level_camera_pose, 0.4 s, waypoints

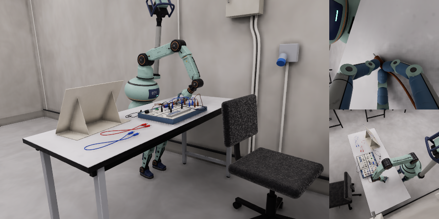R 114 410 2011, -56 67 49, 50 75 -44, 6, tips 0 -17 147, 8 1 143, -8 1 143. Base. Camera 1174, -1 23 97, 100 3 0
R529602753444567549550575456006t500500500i500500500m500500500 B500500500

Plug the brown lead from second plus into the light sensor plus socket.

R528578748441571538528562427000i490499495m509500496
